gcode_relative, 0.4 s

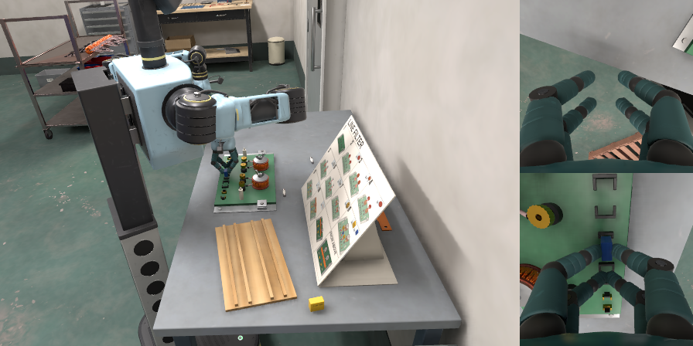R 245 91 45, 0 0 -100, -87 49 0, 6, tips 18 -11 130, 19 12 131, -19 5 130, -19 -5 130. L 299 403 149, 0 0 -100, -16 -99 0, 25, tips 19 20 131, 19 -20 131, -19 -20 131, -19 20 131. Base. Camera -151 -980 713, 38 76 -53, 88 -47 -6

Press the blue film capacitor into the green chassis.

T1 G91 G1 X-0.3 Y0.2 Z-2.9 A0.0 B0.0 C0.0 S0.0
